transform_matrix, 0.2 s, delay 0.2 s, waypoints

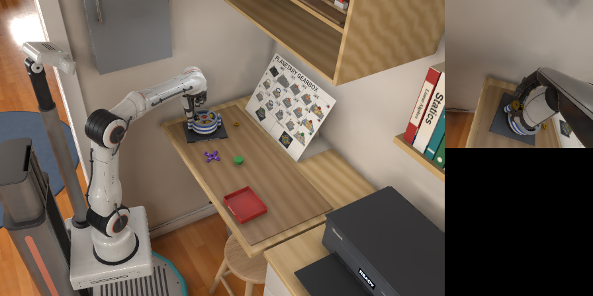R 429 442 110, 2 0 -100, 14 99 0, 34, tips 21 39 176, 33 94 177, 9 94 178, -14 57 94, -30 56 84. Base. Camera 215 -1037 1245, 18 73 -67, 97 -23 1
matrix: -0.990 0.138 0.017 0.429 0.138 0.990 0.000 0.442 -0.017 0.002 -1.000 0.110; gripper: 0.034; thumb: 0.021 0.039 0.176; index: 0.033 0.094 0.177; middle: 0.009 0.094 0.178; ring: -0.014 0.057 0.094; little: -0.030 0.056 0.084
base: 0.000 0.000 0.000

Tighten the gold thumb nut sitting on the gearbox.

matrix: -0.987 -0.158 0.006 0.429 -0.158 0.987 -0.004 0.442 -0.006 -0.005 -1.000 0.109; thumb: 0.021 0.038 0.176
base: -0.001 0.000 0.000
